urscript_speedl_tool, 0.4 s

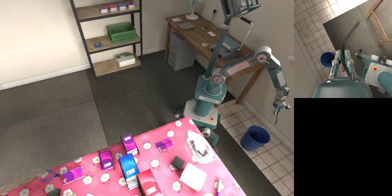R 1063 1099 770, 0 85 -53, -100 0 0, 7. Base. Camera 1990, 0 76 65, 100 -1 0

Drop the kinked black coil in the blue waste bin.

speedl(in_tool([-0.001, -0.001, -0.001, 0.00, 0.00, 0.00]), a=5)
rq_move(255)
set_base([0.101, -0.007, 0.139])
